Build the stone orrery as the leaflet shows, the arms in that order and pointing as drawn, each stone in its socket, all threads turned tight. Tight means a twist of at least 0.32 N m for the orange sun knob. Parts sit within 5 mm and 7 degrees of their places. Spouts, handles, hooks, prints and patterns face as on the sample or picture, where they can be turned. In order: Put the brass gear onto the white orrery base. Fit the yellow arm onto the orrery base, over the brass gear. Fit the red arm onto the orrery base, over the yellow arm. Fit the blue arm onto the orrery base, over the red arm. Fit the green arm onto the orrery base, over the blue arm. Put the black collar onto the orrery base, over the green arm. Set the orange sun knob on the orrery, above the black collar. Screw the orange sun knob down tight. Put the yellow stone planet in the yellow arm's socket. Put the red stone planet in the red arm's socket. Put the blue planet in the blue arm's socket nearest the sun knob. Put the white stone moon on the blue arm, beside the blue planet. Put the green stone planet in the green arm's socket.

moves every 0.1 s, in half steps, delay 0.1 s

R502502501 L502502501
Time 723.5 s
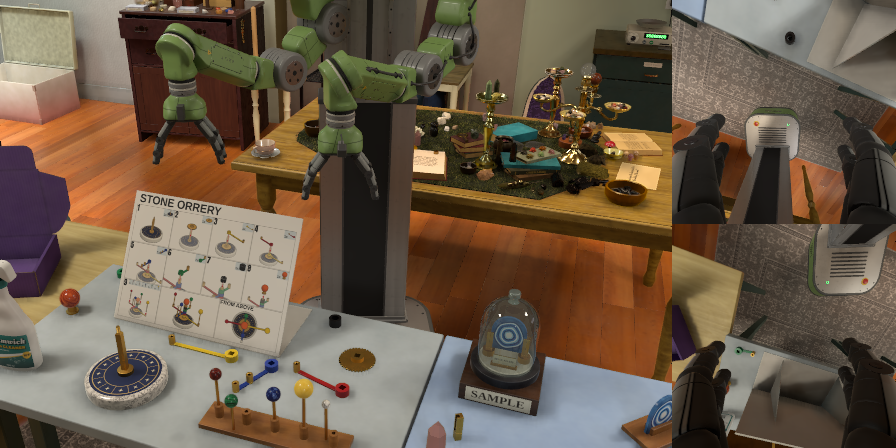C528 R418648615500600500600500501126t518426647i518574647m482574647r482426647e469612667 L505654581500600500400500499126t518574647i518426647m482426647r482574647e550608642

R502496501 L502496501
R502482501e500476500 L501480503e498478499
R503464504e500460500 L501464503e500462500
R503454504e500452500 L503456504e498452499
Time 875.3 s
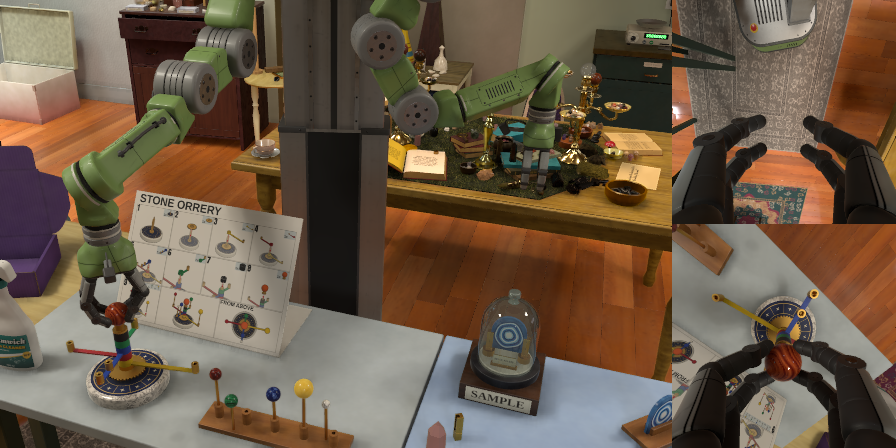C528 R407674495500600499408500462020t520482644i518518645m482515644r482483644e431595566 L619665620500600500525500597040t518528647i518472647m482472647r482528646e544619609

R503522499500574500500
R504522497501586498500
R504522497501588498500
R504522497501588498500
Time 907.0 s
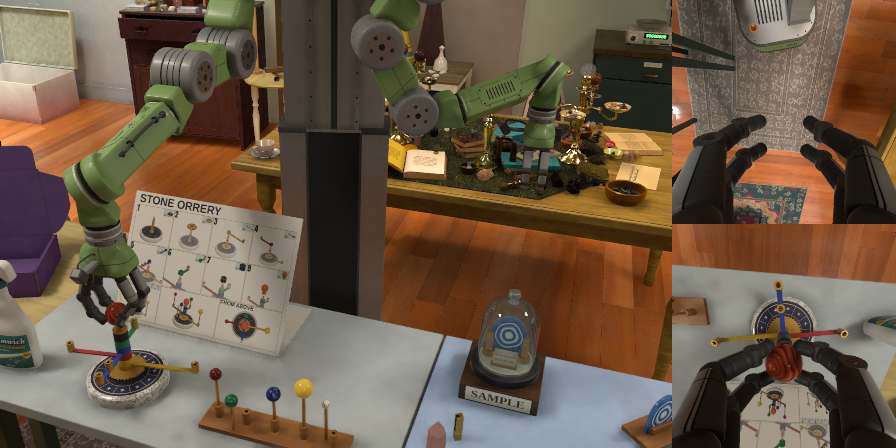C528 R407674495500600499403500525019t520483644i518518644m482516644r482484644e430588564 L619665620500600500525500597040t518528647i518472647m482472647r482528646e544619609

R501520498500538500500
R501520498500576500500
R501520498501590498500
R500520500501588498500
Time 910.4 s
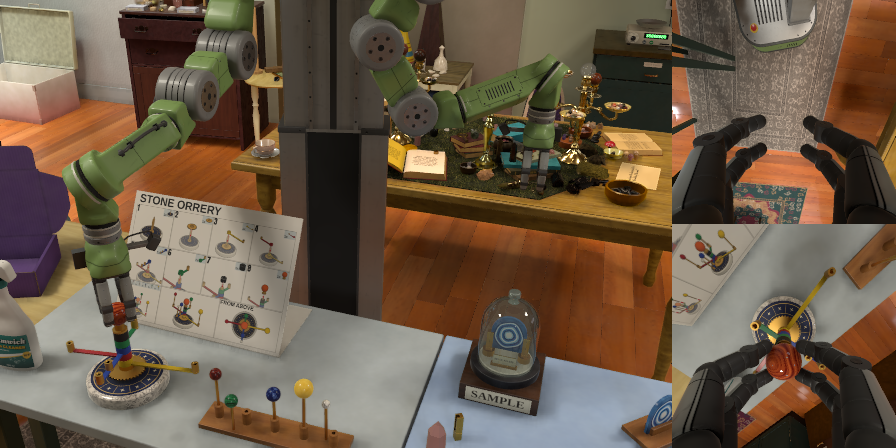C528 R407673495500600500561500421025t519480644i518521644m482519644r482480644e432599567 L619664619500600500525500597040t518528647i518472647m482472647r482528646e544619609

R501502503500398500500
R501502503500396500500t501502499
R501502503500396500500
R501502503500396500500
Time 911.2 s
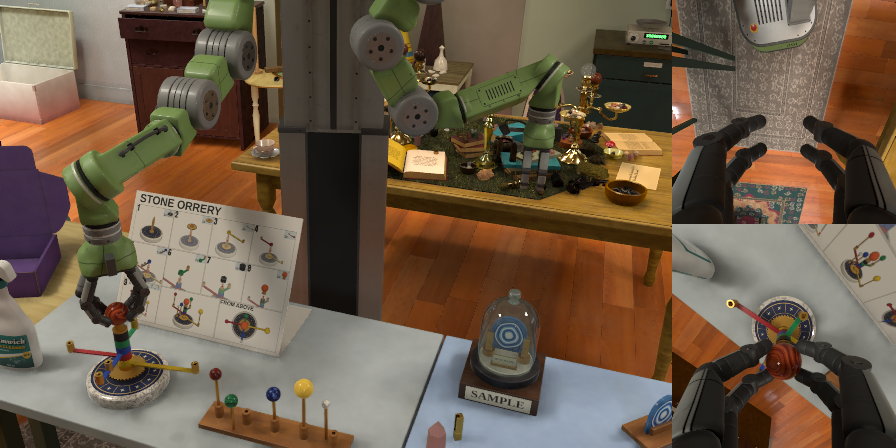C528 R407673495500600500580500559025t520480644i518521644m482519644r482480645e432603568 L619665619500600500525500597040t518528647i518472647m482472647r482528646e544619609

R499502502500396500500t499502500
R499502502500396500500i500499500r500505498
R499502502500404500500
R499502502500440500500
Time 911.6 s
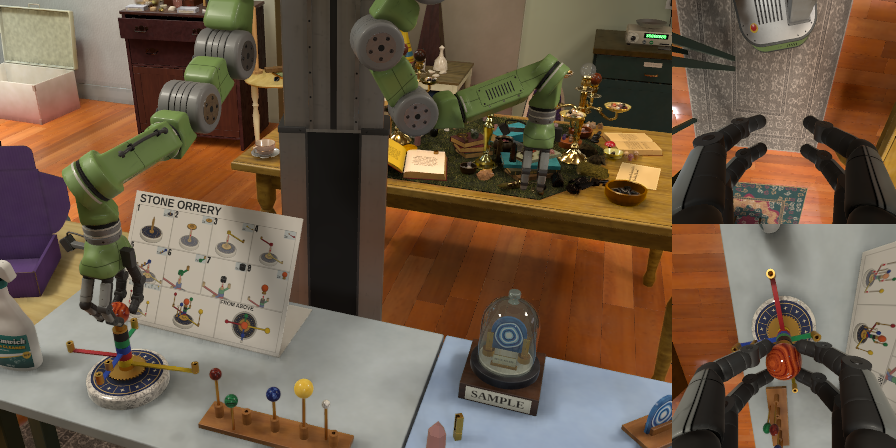C528 R407673495500600500517500599025t520481644i518521644m482519644r482481644e432605568 L619665619500600500525500597040t518528647i518472647m482472647r482528646e544619609

Re502536505
Rt500501500e502534505
Re502534505
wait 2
Rt499500501i500497500m500497500r500504500
Rt499509498i500484496m500484496r500516496
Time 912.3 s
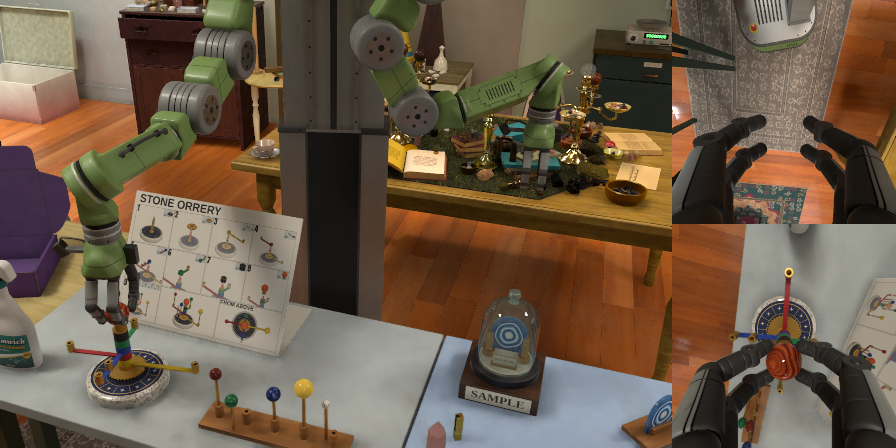C528 R407673495500600500508500600025t519480645i518521645m482519645r482481645e432605568 L619665619500600500525500597040t518528647i518472647m482472647r482528646e544619609

Rt499518493i500472488m500472488r500528488
Rt499525488i500464481m500464480r500536480
R500504500t499527486i500462478m500462477r500539476
R500508500500504500500t499523488i500467482m500467481r500535480
R499516502498512499500t499526487i500463479m500463478r500538477
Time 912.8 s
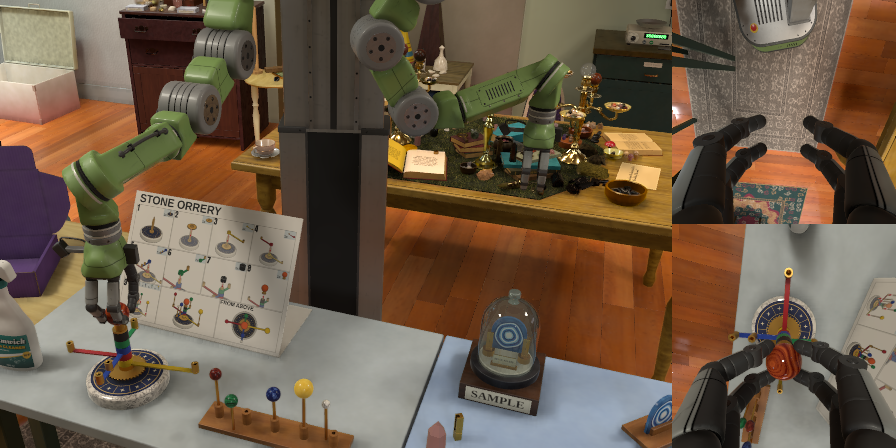C528 R407673495500600500509500600019t519483644i518518644m482517644r482483644e432605568 L619665619500600500525500597040t518528647i518472647m482472647r482528646e544619609

R499522502498524499500t499527486i500461477m500461476r500539476
R499526502500536500500t499526486
R499528502503556499500
R499528502501574498500i500461477
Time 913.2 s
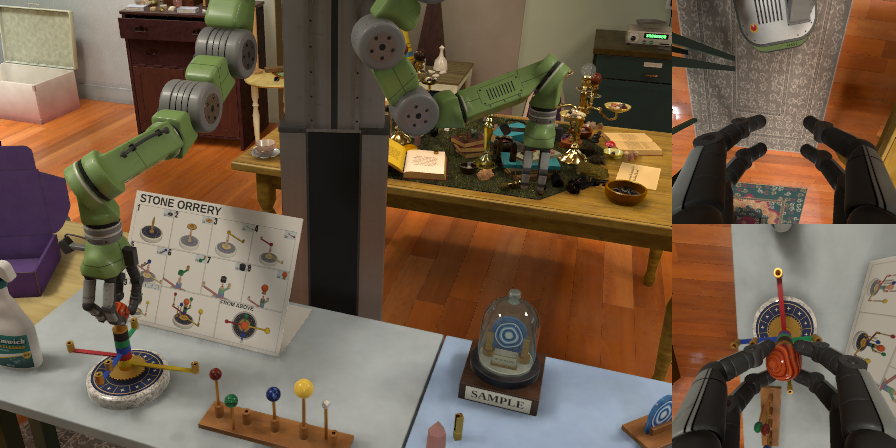C528 R407674495500600499536501593019t520483644i518518644m482517644r482483644e432604567 L619665620500600500525500597040t518528647i518472647m482472647r482528646e544619609

R499528502501582498500
R501526503501584498500
R501526503501586498500
R501526503501582498500
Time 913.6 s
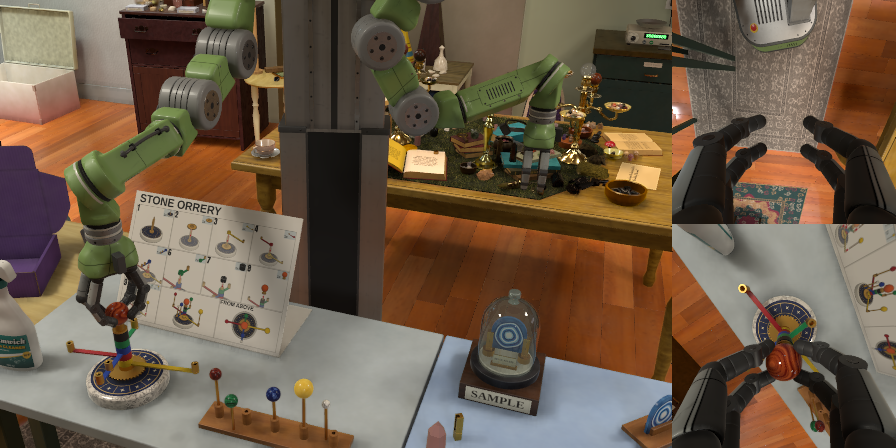C528 R407674495499600499584501555019t520483644i518518644m482517644r482484644e432603567 L619665620500600500525500597040t518528647i518472647m482472647r482528646e544619609

R501526503501560498500
R501526503503536499500
hold
R501526503501506498500
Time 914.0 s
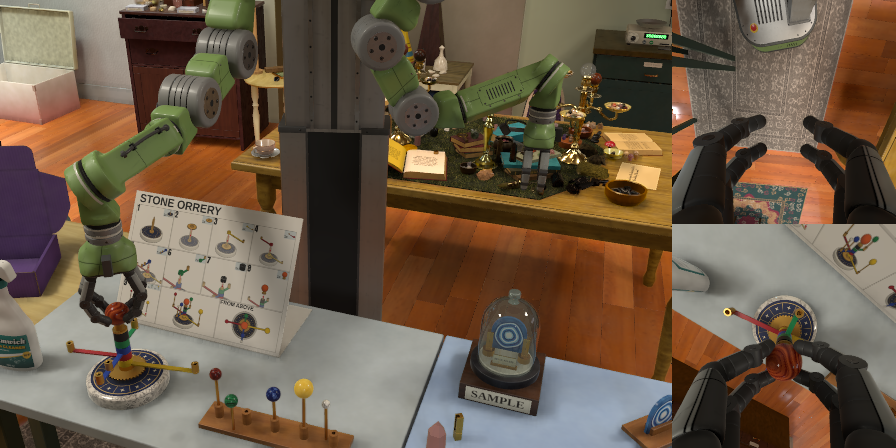C528 R407674495499600499596501527019t520483644i518518644m482516644r482483644e432602567 L619665620500600500525500597040t518528647i518472647m482472647r482528646e544619609

R501526503501502498500
hold
R501526503501506498500
R501526503501542498500
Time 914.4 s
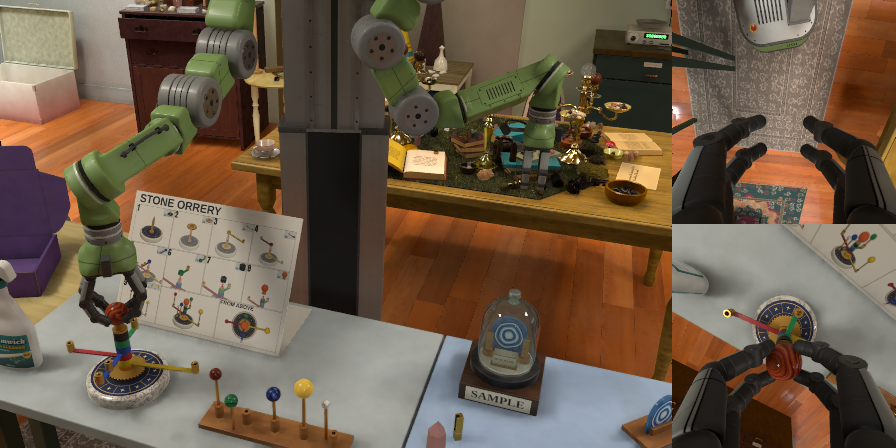C528 R407674495500600499597501525019t520483644i518518644m482516644r482483644e432602567 L619665620500600500525500597040t518528647i518472647m482472647r482528646e544619609

R501526503501580498500
R501526503501598498500
R501526503502602496500
R501526503502602496500
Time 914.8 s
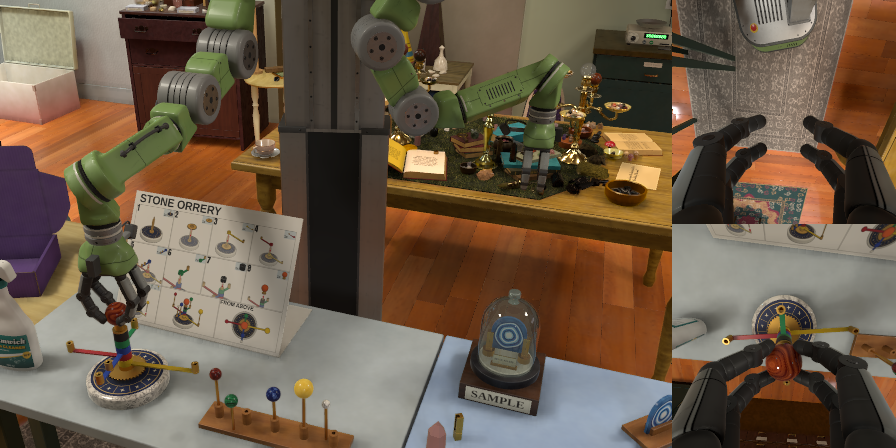C528 R407674495500600499592500460019t520483644i518518644m482516644r482483644e431599567 L619665620500600500525500597040t518528647i518472647m482472647r482528646e544619609

R501526503501596498500
R501526503501568498500
R502526501501540498500
R502526501503518499500
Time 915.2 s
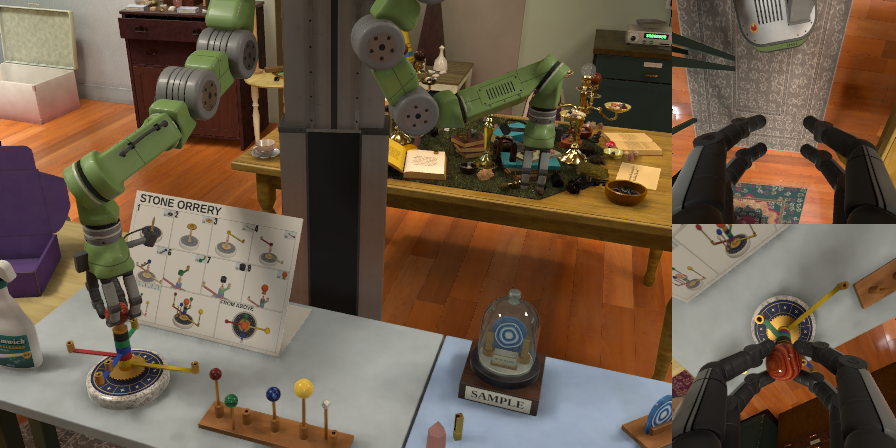C528 R407674495500600499560499420019t520483644i518518644m482516644r482483644e431598566 L619665620500600500525500597040t518528647i518472647m482472647r482528646e544619609

hold
R502526501501502498500
hold
R501526503501508498500
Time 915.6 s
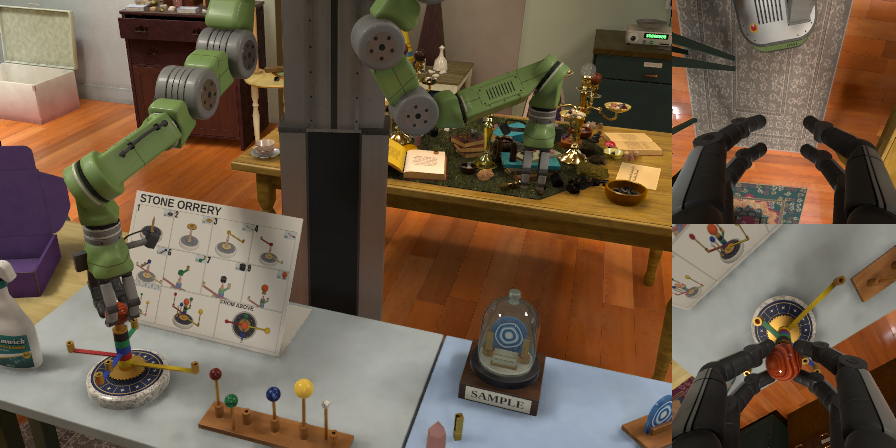C528 R407674495500600499558500419019t520483644i518518644m482516644r482483644e431597566 L619665620500600500525500597040t518528647i518472647m482472647r482528646e544619609

R501526503501542498500
R502526501501580498500
R502526501501598498500
R502526501501600498500
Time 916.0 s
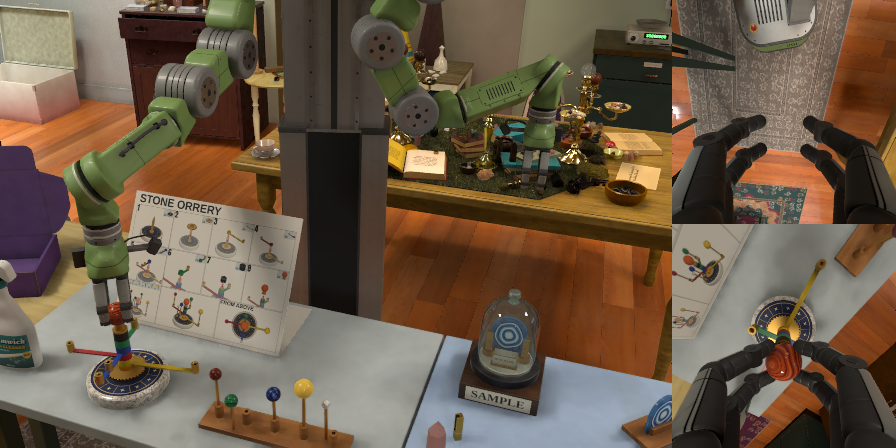C528 R407674495500600499513499401019t520483644i518518644m482516644r482483644e431596566 L619665620500600500525500597040t518528647i518472647m482472647r482528646e544619609

R502526501501602498500
R502526501501596498500
R502526501501570498500
R502526501501540498500
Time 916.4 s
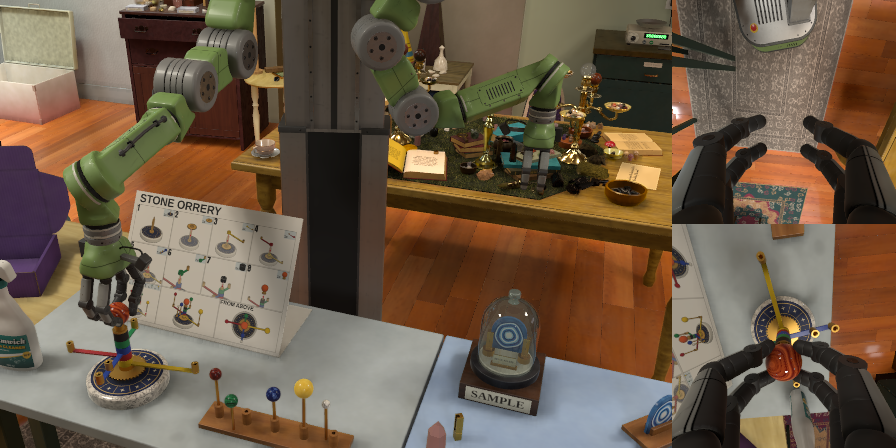C528 R407674495500600499450499413019t520483644i518518644m482516644r482483644e431593565 L619665620500600500525500597040t518528647i518472647m482472647r482528646e544619609

R502526501501518498500
hold
hold
R502526501501542498500
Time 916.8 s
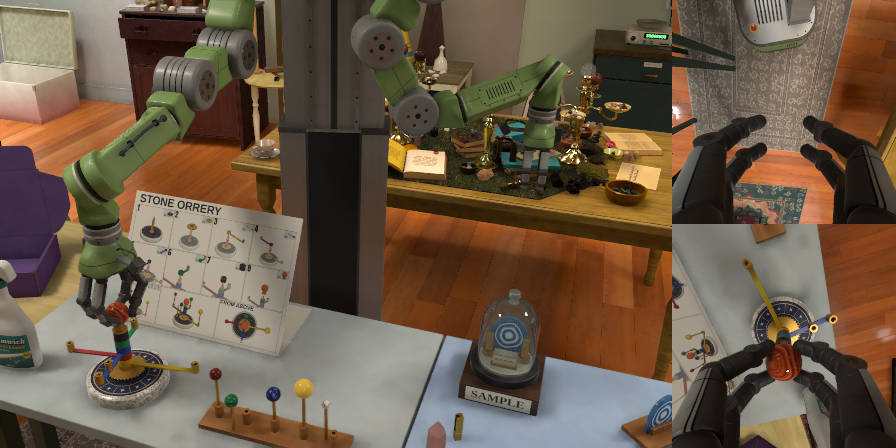C528 R407674495500600499444499417019t520483644i518518644m482516644r482483644e431593565 L619665620500600500525500597040t518528647i518472647m482472647r482528646e544619609

R502526501501584498500
R502526501501600498500
R502526501503602499500
R503526499501602498500
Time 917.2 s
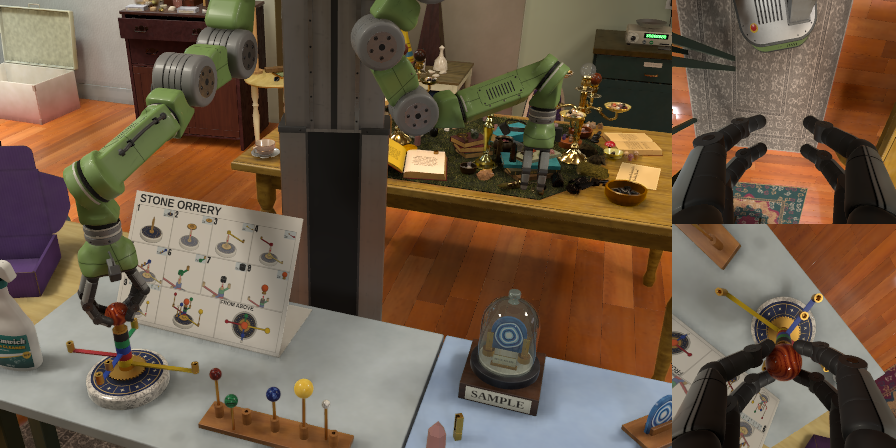C528 R407674495500600499404499471019t520483644i518518644m482516644r482483644e431590564 L619665620500600500525500597040t518528647i518472647m482472647r482528646e544619609

R503526499501596498500
R502526501501570498500
R500526500501540498500
R500526500501518498500
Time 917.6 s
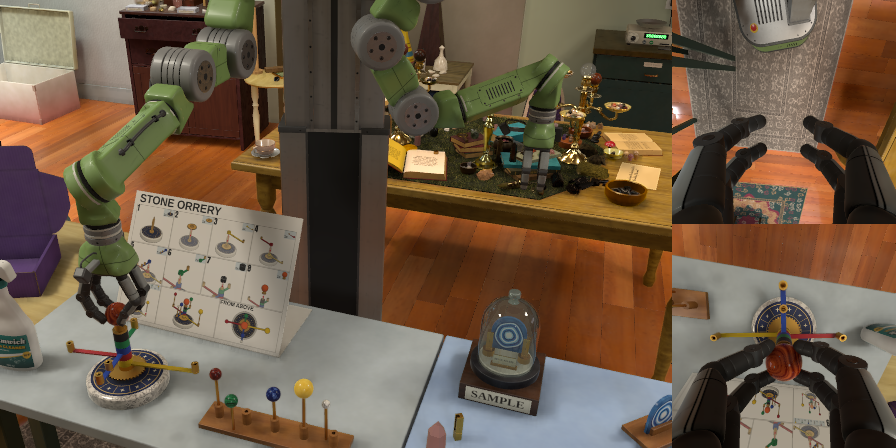C528 R407674495500600499402500522019t520483644i518518644m482516644r482483644e430588564 L619665620500600500525500597040t518528647i518472647m482472647r482528646e544619609

hold
hold
R500526500503540499500
R500526500503578499500
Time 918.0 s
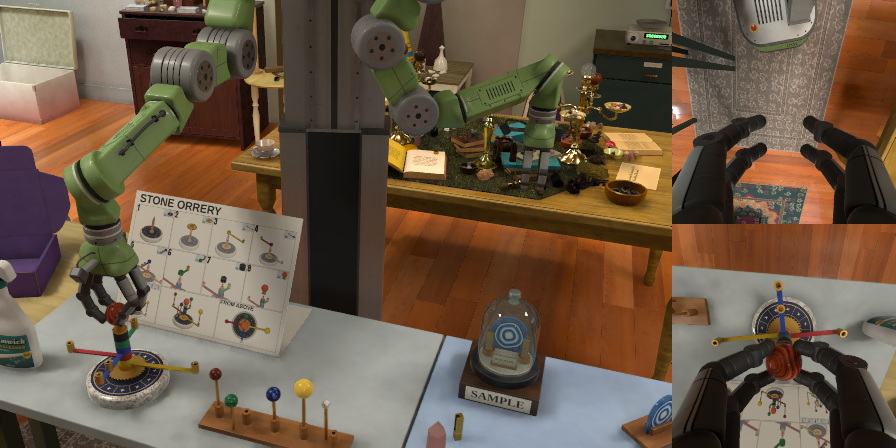C528 R407674495500600499406500535019t520483644i518518644m482516644r482483644e430588564 L619665620500600500525500597040t518528647i518472647m482472647r482528646e544619609

R500526500501590498500
R500526500501586498500
R500526500501564498500
R500526500501538498500
